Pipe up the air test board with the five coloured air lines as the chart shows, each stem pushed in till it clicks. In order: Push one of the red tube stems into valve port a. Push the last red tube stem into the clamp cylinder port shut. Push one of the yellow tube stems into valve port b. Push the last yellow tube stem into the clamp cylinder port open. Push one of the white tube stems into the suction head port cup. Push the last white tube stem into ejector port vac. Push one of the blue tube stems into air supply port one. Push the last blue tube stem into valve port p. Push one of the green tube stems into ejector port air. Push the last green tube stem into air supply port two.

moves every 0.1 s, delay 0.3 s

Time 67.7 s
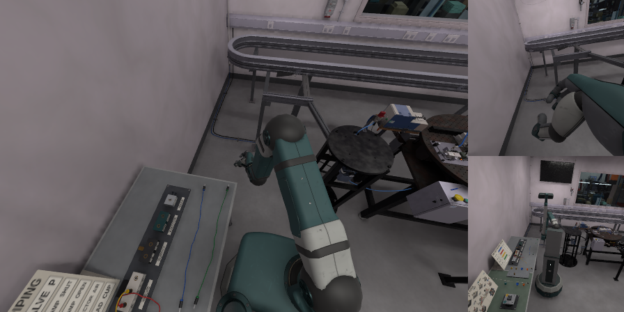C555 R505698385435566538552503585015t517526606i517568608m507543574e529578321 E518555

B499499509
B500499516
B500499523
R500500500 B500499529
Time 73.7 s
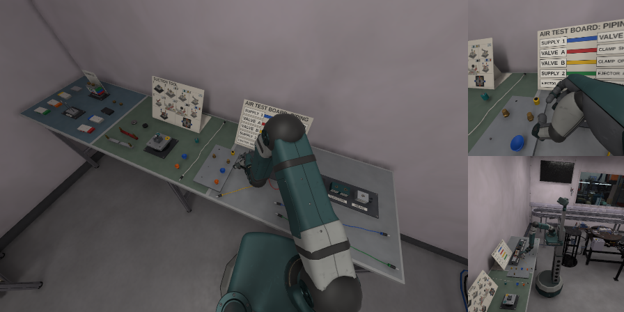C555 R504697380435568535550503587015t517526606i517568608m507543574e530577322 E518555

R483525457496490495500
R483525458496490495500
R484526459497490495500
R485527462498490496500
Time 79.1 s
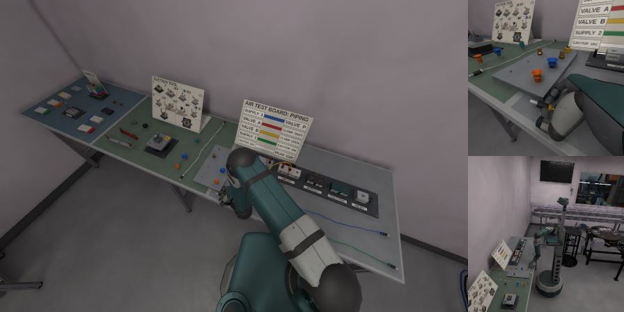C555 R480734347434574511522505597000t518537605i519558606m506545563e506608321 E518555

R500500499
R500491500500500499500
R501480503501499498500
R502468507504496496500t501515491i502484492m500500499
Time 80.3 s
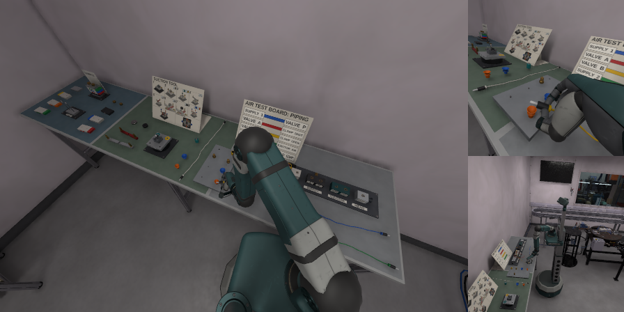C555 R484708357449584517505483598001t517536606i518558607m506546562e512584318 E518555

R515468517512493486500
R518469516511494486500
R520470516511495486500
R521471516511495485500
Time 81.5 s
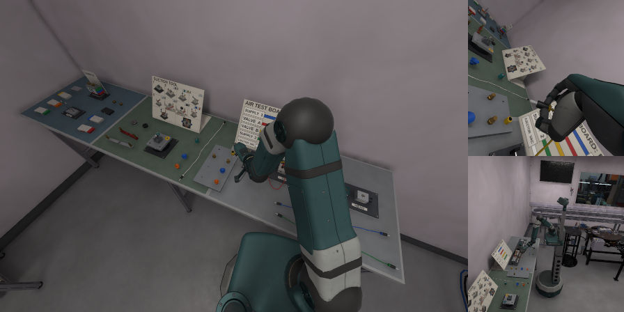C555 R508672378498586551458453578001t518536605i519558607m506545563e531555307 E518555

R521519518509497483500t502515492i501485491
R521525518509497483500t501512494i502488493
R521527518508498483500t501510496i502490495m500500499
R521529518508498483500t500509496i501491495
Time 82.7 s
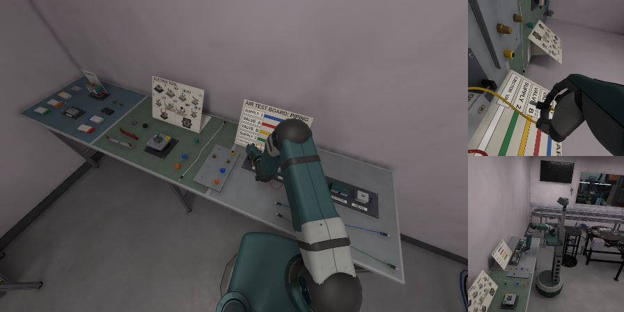C555 R534695404543547577421477557000t517536606i519557607m506545563e538586327 E518555

R501504502501500499500t503518489i504483489
Rt502514492i503486492m500500499
Rt502510495i502490494m500501498
Rt501508496i502492495m500500499
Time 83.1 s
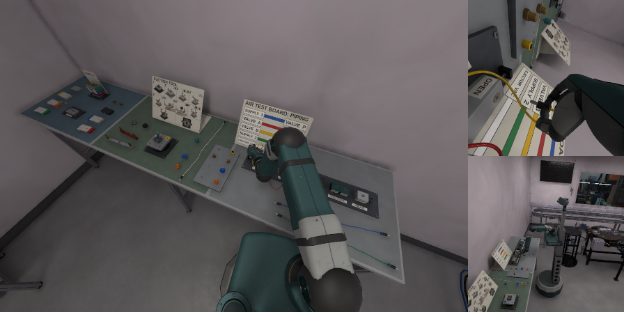C555 R537702409547538580419483556000t518536606i519557607m506545563e540597330 E518555

Rt501509496
R501501499
R504508496500500498500
R507516494500500497500
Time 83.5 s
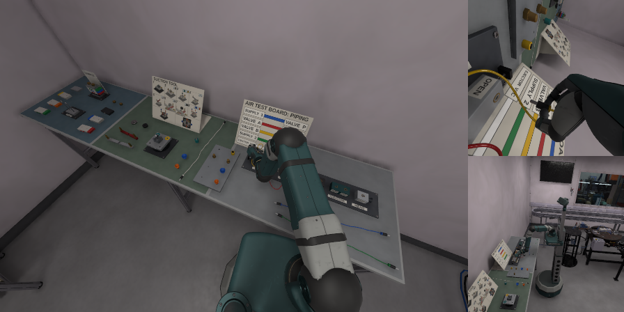C555 R536702409547538580419483556001t518535606i519558607m506545561e539597330 E518555

R507519495
R504519497500500499500
R502514499
R501510499
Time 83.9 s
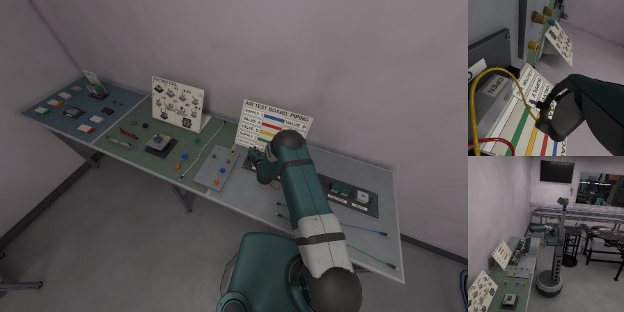C555 R538706407548537580418485556001t518535606i519558607m506545562e540600331 E518555

R501508499500500500500
R500507500
R500506500
R500506500
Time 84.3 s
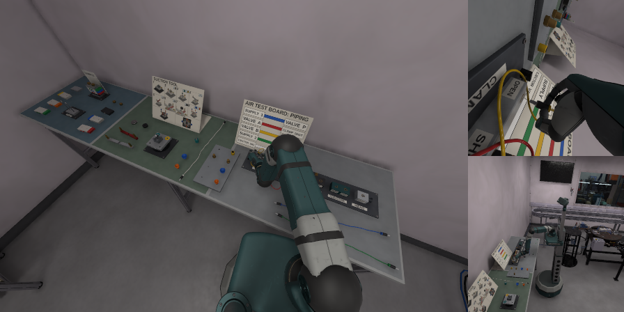C555 R539712407548537579418486556001t518535606i519558607m506545562e540606332 E518555

R500506500
R500506500
R499506499
R499505498
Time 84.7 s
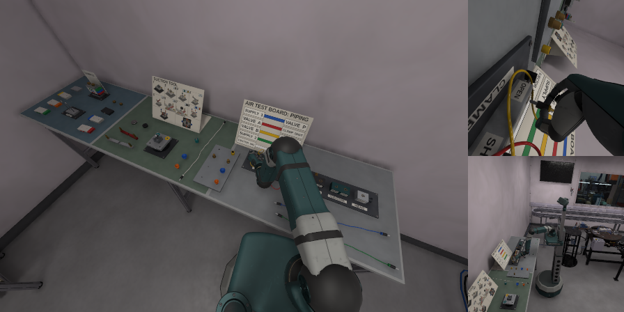C555 R539715407548537579418486556001t518535606i519558607m506545562e541609332 E518555

R499504498
Rt501511494i501489494m500500501
Rt502513493i502487493
Rt503515492i503486492
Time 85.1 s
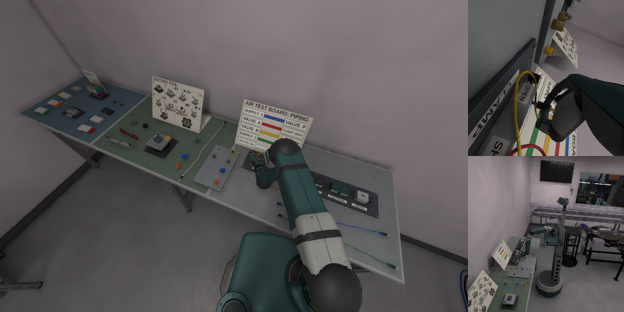C555 R539717407548536580418486556001t518535606i519558607m506545562e540611332 E518555

R500502499t504518489i504483489
R501504498t504520488i504482488
R502507498
R501509498
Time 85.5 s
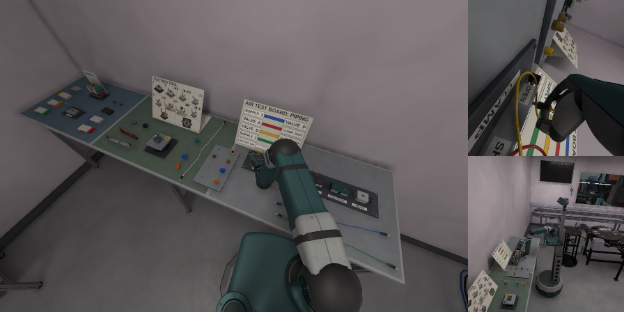C555 R539717407548537580418486556001t517536606i519557607m506545563e540611332 E518555

R501509498
R501511498
R501512498
R501511498
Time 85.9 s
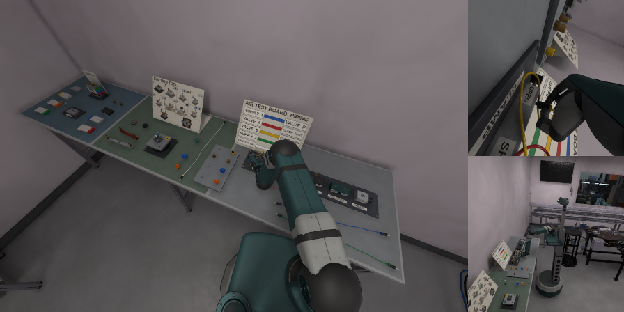C555 R539718406548536580418485556000t517536605i519558607m506545563e540613332 E518555

hold
hold
R500504499
R499501499
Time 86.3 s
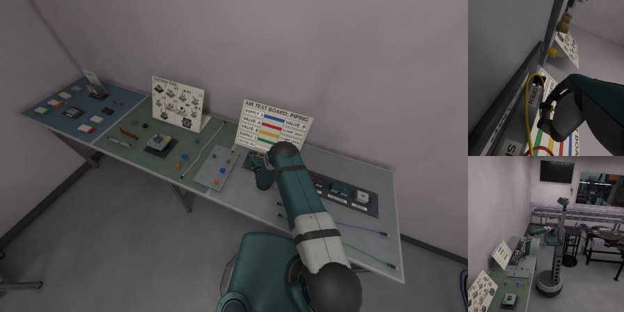C555 R539720407548536580419485556000t516537605i519558607m506545563e540615332 E518555

R499499500
R500497500
R500497499
hold
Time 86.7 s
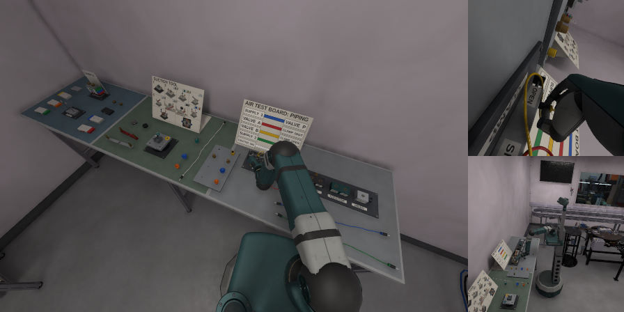C555 R539719406548537580418486556000t516537605i519558607m506545563e540614332 E518555

hold
Rt502510495i502490495
Rt499500500i500499500
Rt500498500i500502500
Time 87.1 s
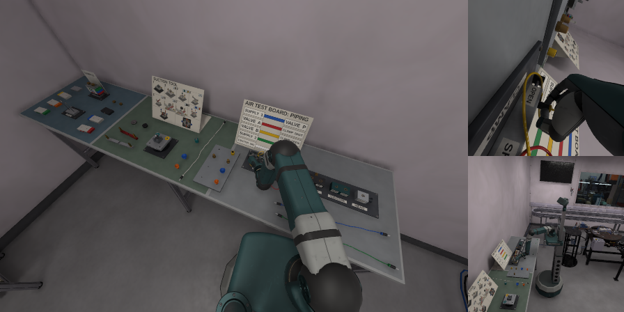C555 R539719406548537580418486556000t517536605i519557607m506545563e540613332 E518555

Rt499496500i499504499
Rt500494500i499507499m500499503
Rt499493501i498507500m500499506
Rt500496501i499504501
Rt500499500m500500506
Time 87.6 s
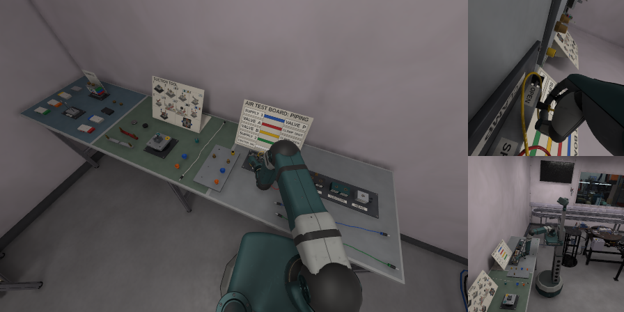C555 R539719406548536580418486556006t517532606i519561607m506545563e540613332 E518555

Rm500500506
hold
hold
R496495493500499500500m500500501
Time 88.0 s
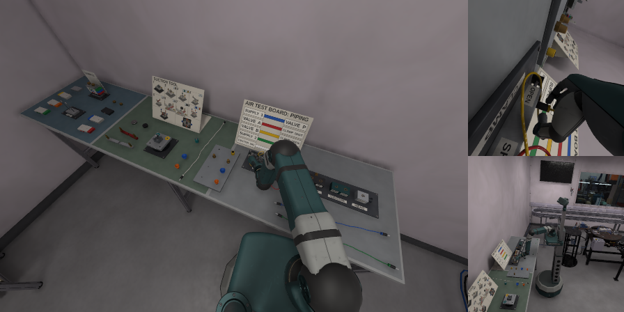C555 R539719406548537580418486556013t517527607i517566608m506544570e540613332 E518555

R490488485500498500500
R480481481499496501500
R472478482497495503500
R462484485495494505500
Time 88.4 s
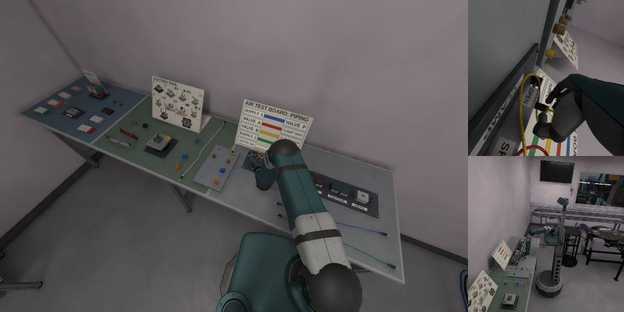C555 R538717404548537580418486555013t517528606i518566608m506544574e540612332 E518555

R454493488493493506500
R449500490491493506500
R447502491490493507500
R447503490488494507500
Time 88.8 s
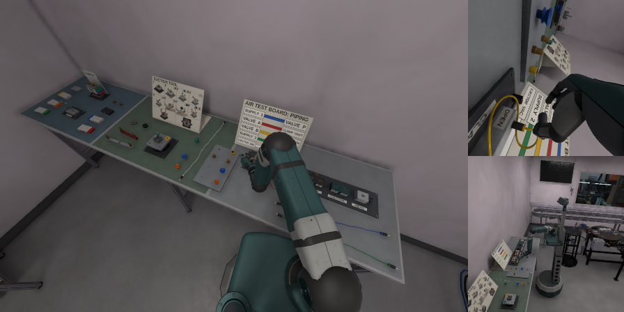C555 R524711397539543581415484550012t517528606i518566608m506544574e533602330 E518555

R447503491488495507500
R447503491487495507500
R446503491485496507500
R446503491484497506500
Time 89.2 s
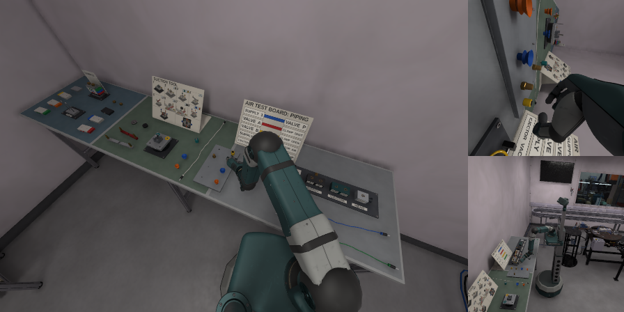C555 R502712393527558577412483544012t517528606i518566608m506544574e522597326 E518555

R446503490484498506500
R446503491485499505500
R446503491485499504500
R446504491486499504500
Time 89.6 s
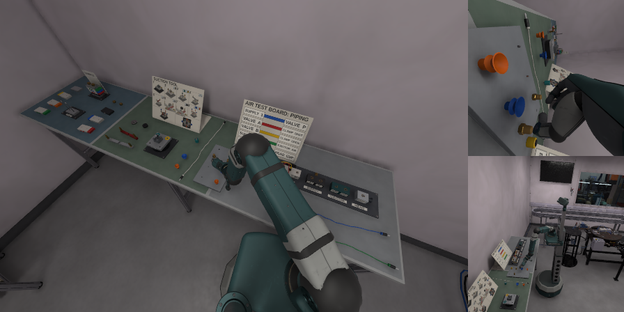C555 R480714390517575563411484543012t517528606i518566608m506544574e513594322 E518555

R446504490487499503500
R446504490488499502500
R446504490489499502500
R447506490490500501500
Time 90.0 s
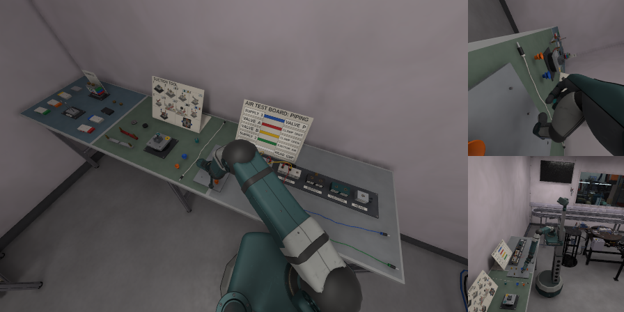C555 R458716386512588547412488545012t517528606i518566608m506544574e504594317 E518555

R449508491491500501500
R459511492493500500500
R470512494495500500500
R484508496
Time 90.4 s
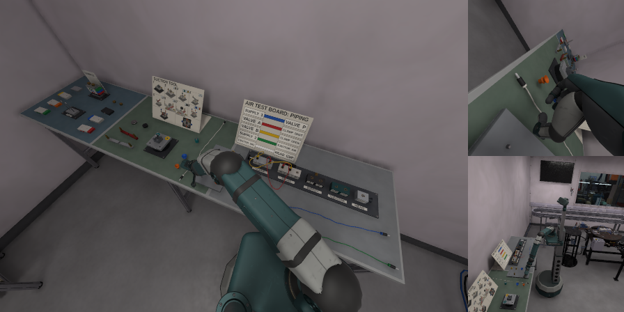C555 R436719382510594532412494546012t517528606i518566608m506544574e496601312 E518555

hold
hold
hold
R496508498498502501500
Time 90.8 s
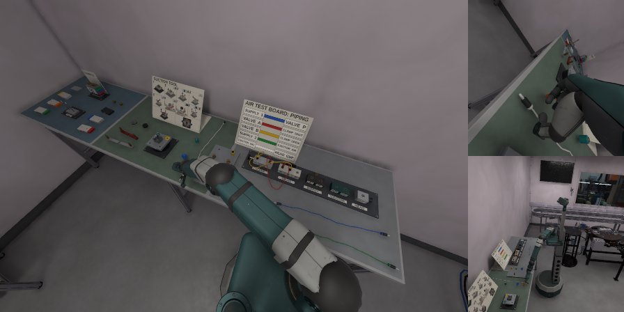C555 R425723380510596526411497546012t517528606i518566608m506544574e492612309 E518555

R493515496496504502500
R494520495496503502500
R496519497
R498517499500501501500
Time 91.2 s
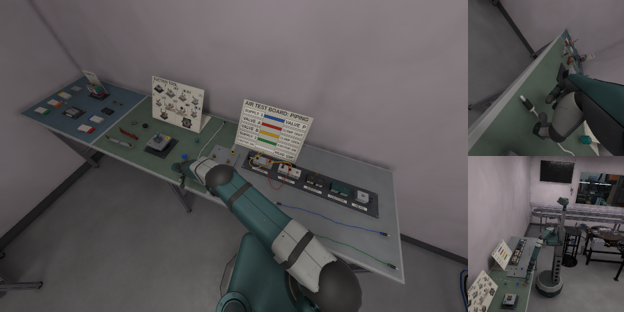C555 R424725379509597524412497548012t517528606i518566608m506544574e491613309 E518555

R499513500
R500507500
R500502499500500500500
hold
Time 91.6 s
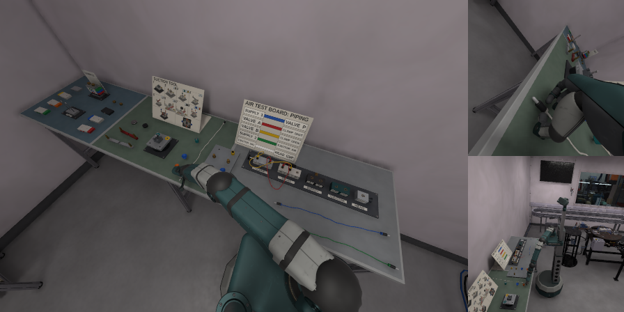C555 R422733378508597521414497550012t517528606i518566608m506544574e491623308 E518555

hold
Rt501505500i501495500
hold
Ri500495500
Ri500495500
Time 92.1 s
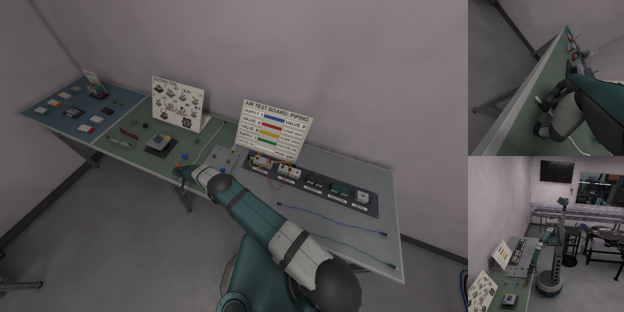C555 R422734378508597521414497550012t517528606i518566608m506544574e491625308 E518555

Rt500501500i500495500
Rt500502500i501495500
R501501500t500501499i500497499
R501501500t501510494i502491494m500500498
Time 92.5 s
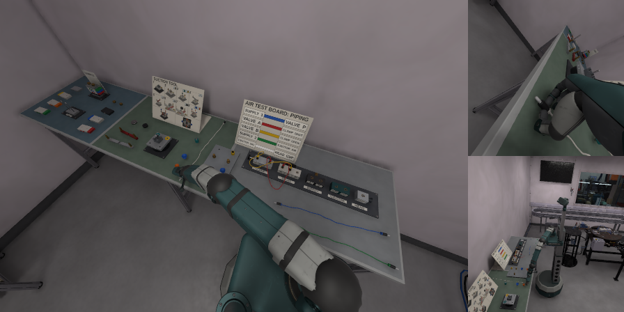C555 R422734378508597521414497550004t518533606i518559608m506544574e491625308 E518555

Rt502517490i503484489m500500497
Rt503519489i504483488m500500497
Rt503519490i504481488m500500497
Rt502519490m500500497
